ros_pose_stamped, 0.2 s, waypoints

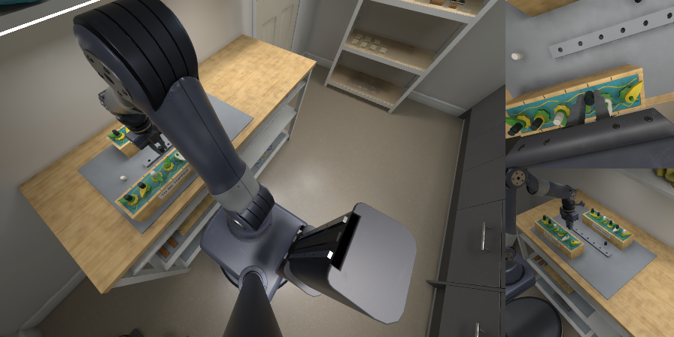R 480 -3 140, 0 -1 -100, 1 -100 1, 18. Base. Camera -22 101 674, 27 -39 -88, -82 -57 0
pose: {position: {x: 0.4804, y: -0.0031, z: 0.1395}, orientation: {x: 1.000, y: 0.003, z: 0.002, w: 0.003}}
gripper: {position: 0.0184}
base: {forward: 0.0000, left: 0.0000, turn_left: 0.000}

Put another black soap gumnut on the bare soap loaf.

pose: {position: {x: 0.4460, y: 0.0208, z: 0.1433}, orientation: {x: 1.000, y: -0.001, z: -0.001, w: 0.000}}
gripper: {position: 0.0135}
base: {forward: -0.0001, left: 0.0000, turn_left: 0.000}
